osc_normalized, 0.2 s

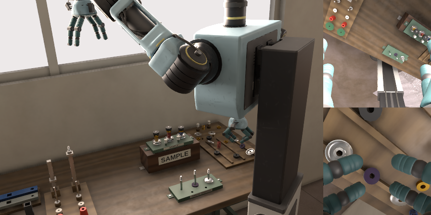R 181 -382 57, -7 3 -100, 99 15 -7, 27, tips 19 -21 109, 19 22 109, -19 22 109, -19 -21 109. L 559 115 606, 0 0 -100, 0 -100 0, 112, tips 19 66 131, 19 -66 131, -19 -66 131, -19 66 131. Base. Camera -323 847 777, 57 -73 -37, -80 -59 -5

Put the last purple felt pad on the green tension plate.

[-0.029, -0.003, 0.014, 0.122, 0.092, 0.357, 0.52, 0.000, 0.000, 0.000, 0.000, 0.000, 0.000, 0.000, 0.000, 0.000, 0.000, 0.000, 0.000, 0.000, 0.000, 0.000, 0.000, 0.000, 0.000, -1.00, 0.000, 0.000, 0.000, 0.000, 0.000, 0.000, 0.000, 0.000, 0.000, 0.000, 0.000, 0.000, 0.000, 0.000, 0.000]
